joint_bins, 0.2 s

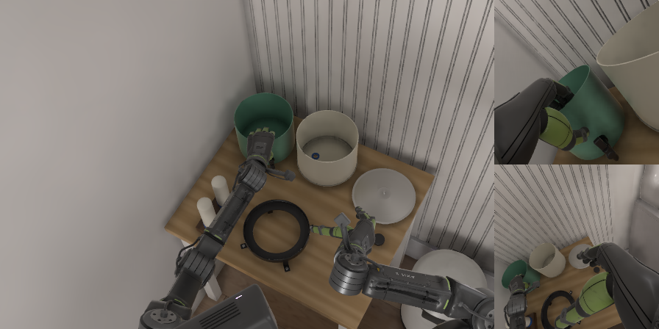R joints 101 39 -62 134 70 -102 155, 414 -64 444, 41 68 -61, 71 -66 -24, 96, tips 15 -12 123, 21 106 124, 4 106 125, -13 107 122, -28 104 102. L joints 44 12 -22 60 -11 -42 37, 739 247 106, 44 11 -89, -87 -17 -46, 31, tips 15 -24 124, 21 -70 125, 4 -70 125, -12 -71 122, -27 -73 109. Torso joints 363. Base. Camera -187 -221 1771, 44 26 -86, 36 -93 -10

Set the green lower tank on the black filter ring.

128 128 128 128 128 128 128 255 128 128 128 128 128 128 128 128 128 128 128 128 128 128 128 128 128 128 127 127 129 129 84 128 128 128 128 128 128 128 128 128 128 128 128 128 128 128 128 128 128 128
